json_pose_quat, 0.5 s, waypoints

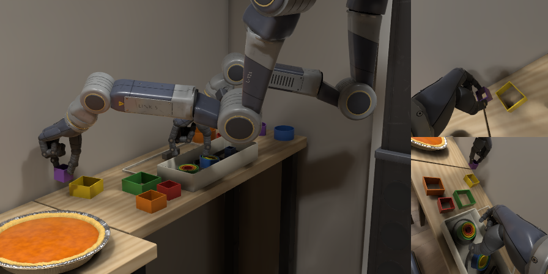R 422 54 74, 1 -3 -100, 85 53 -1, 40, tips 15 9 125, 15 84 125, 6 43 74, -10 40 65, -22 39 59. L 584 323 83, 10 0 -99, -99 -6 -10, 14, tips 15 -26 124, 15 -66 125, 7 -44 65, -10 -40 58, -21 -40 53. Base. Camera -519 1290 611, 56 -77 -31, -81 -58 -1
{"right": {"position": [0.422, 0.054, 0.074], "rotation": [0.010, 0.484, 0.875, -0.011], "gripper": 0.040, "thumb": [0.015, 0.009, 0.125], "index": [0.015, 0.084, 0.125], "middle": [0.006, 0.043, 0.074], "ring": [-0.010, 0.040, 0.065], "little": [-0.022, 0.039, 0.059]}, "left": {"position": [0.584, 0.323, 0.083], "rotation": [0.036, -0.727, 0.685, -0.036], "gripper": 0.014, "thumb": [0.015, -0.026, 0.124], "index": [0.015, -0.066, 0.125], "middle": [0.007, -0.044, 0.065], "ring": [-0.010, -0.040, 0.058], "little": [-0.021, -0.040, 0.053]}, "base": [0.000, 0.000, 0.000]}

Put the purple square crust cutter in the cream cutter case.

{"right": {"position": [0.438, -0.062, 0.076], "rotation": [0.052, 0.476, 0.877, -0.046], "thumb": [0.015, 0.008, 0.125], "middle": [0.007, 0.043, 0.074], "ring": [-0.010, 0.040, 0.066], "little": [-0.021, 0.039, 0.059]}, "left": {"position": [0.527, 0.225, 0.090], "rotation": [0.036, -0.722, 0.690, -0.034], "gripper": 0.000, "thumb": [0.016, -0.038, 0.121], "index": [0.017, -0.056, 0.122], "middle": [0.007, -0.045, 0.063], "ring": [-0.011, -0.042, 0.056], "little": [-0.021, -0.041, 0.051]}}
